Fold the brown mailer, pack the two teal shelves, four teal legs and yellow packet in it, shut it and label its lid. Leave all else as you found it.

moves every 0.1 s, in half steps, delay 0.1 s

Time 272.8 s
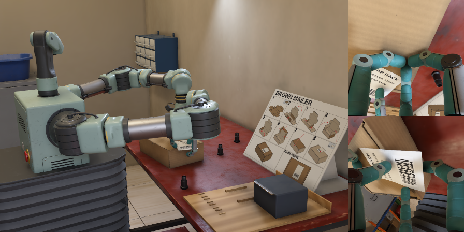C516 R506635617479586547446530421054t500466646i530518646m469517646e517582519 L506636646504600495526504596005t500512633i509496633m491495632e441578679

L431510457t500500502
Rt500500501 L427508459
L428508461t500500502
L439508467
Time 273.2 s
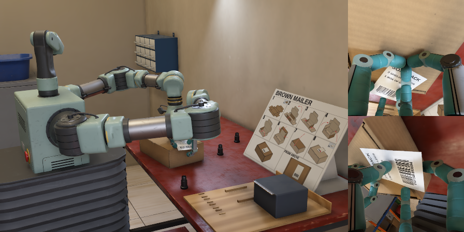C516 R506635617479586547446529421054t500466646i530518646m469517647e517582519 L498636639504600495526504596004t500511633i508496632m491495632e438579682

Rm505503500 L453508475
L469506483
hold
Rt500499500
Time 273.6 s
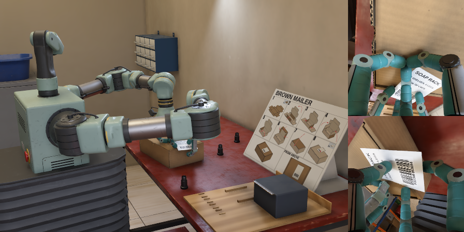C516 R506635617479586547446530421053t500466647i530518646m469517647e517582519 L489636634504600495526504596003t500510633i508496632m491495632e435579685

Rm505503500 L493506500498500501500
Rm506503500
hold
Rt500500499
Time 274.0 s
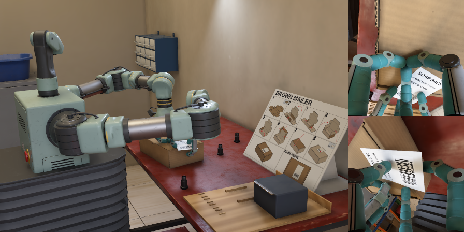C516 R506635617479586547446530421054t500465647i530518646m469517647e517582519 L489636634504600494526504596003t500509633i508496632m491495632e435579685

R497504499 L496500500
R497496499 L496490500
R497480499m506504500 L494476501i500499500
R499460498 L492456507t500502502
R498444492496502498500t500497500i502501500m501504499 L483446519499496498500t500503499i503498500m498498500
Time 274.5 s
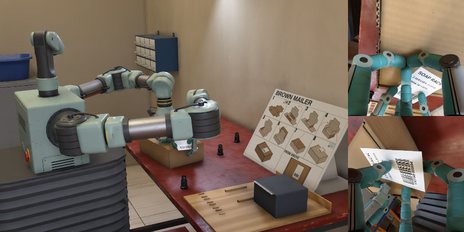C516 R506634617479586546446529421053t500465646i530518646m473520647e516580519 L489635634503600494526505596004t500511635i508495632m491495632e434578685

R499440482494506497500m495499500 L468446537499494498500t500502498
R502444471489512497500t500494501i505503500m490500500 L455454554498490497500t500504498i505498500m495497500
R506450459485516497500e490448483 L448458565498490497500
R508454451483520498500t500493500i507504500m491502500e488448479 L447462568498488497500t500505499i505497500m495497500
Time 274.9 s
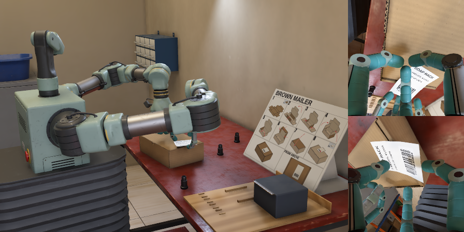C516 R506625615482588544444528422058t500462646i532519646m470520647e516575518 L485627640505600494524505597010t500513633i511494632m489493632e429574689

R509456444482522497500t500495500 L446462566498488497500
R508456442482524497500t500494500i506503500m494503500 L446462566498488497500t500505500i505497500m495497500
R508456442482524497500t500495500i505503500m495503500 L446462566498488497500
R509458444482524497500t500493500i506504500m494504500 L447462568498488497500t500505500i505497500m495497500
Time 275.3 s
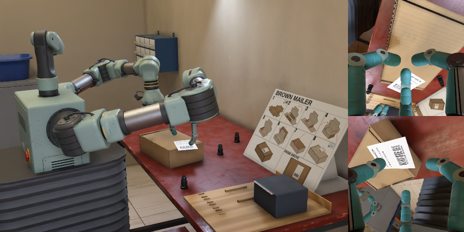C516 R508618606488592537435521427073t500455647i539522646m461522647e513566513 L476621651508599493517506598021t500519632i516491632m484491632e415572697

R508460447484524496500i505503500m495503500 L447462568499488498500
R508466454485520495500t500495500i505503500m495503500 L447462568499488498500t500505500i505497500m495498500
R505472465488516495500 L446462566499488498500t500504500
R503482477i502501500m498501500 L448462565498488497500t500505500i505497500m495497500
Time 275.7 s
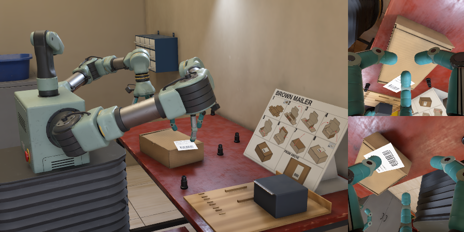C516 R510611595496596528425516436089t500448647i545526647m455526647e510557508 L466614665510599492509507599033t500525632i521488632m479488632e398569703

L450464564498490497500t500504500m497498500
R500496496 L456468556498490497500t500504500m497498500
L466476541499492498500t500502500
L477484525
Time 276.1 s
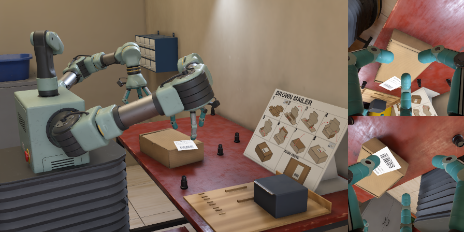C516 R510609594497596526423514438091t500447647i546527647m454527647e509556508 L458608675513599491503509600043t500530632i525485632m475485632e387569706

hold
hold
hold
hold
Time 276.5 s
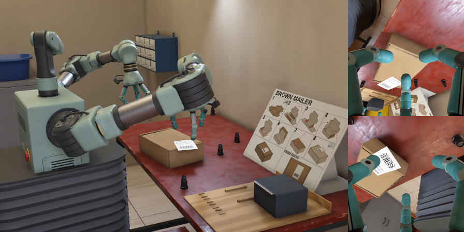C516 R510609594497596526423514438091t500447647i546527647m454527647e509556508 L456607678513599491501509600044t500530632i526485632m474485632e385569706

R499500498504496500500t500503500i497498500m503498500 L503500494t500501501i499501500m501501500
R502504499509490499500t500506500i492495500m508495500 L506504487t500499499i496503498m504503498
R503512498516476500500t500501500i499499500m501499500 L513512479t500497500i498501500m503501500
R508520498523466500500t500505500i494496500m506496500 L519520470501498497500i496502501m504502501
R509524499532458500500t500503500i498499500m502499500 L524526462t500499500i500499501m500499501
